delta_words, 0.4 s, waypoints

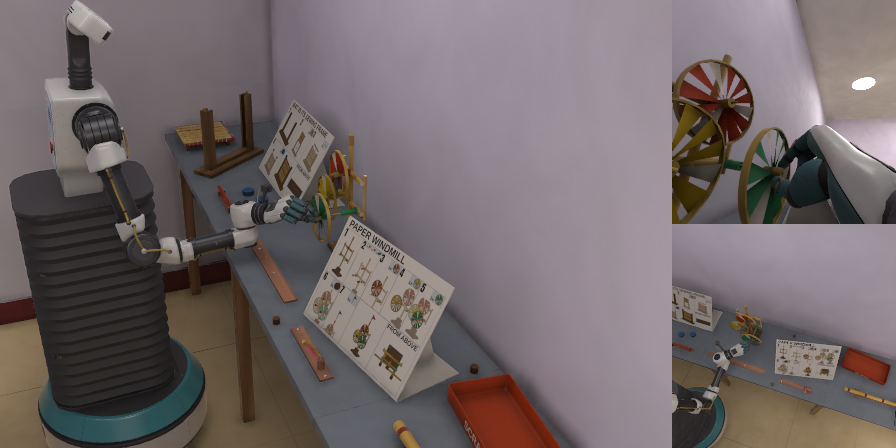R -56 966 1861, 92 33 -19, 20 -84 -50, 2, tips 15 36 124, 16 62 125, 7 44 65, -10 42 57, -21 41 52. Base. Camera 1917, 0 47 88, 100 -1 0

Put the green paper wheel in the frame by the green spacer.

R right 6 up 1 away 4 tipaway 1 cw 1 tipright 2 close 2t501505499i501495499m500500500r500500500l500500500 B500500500
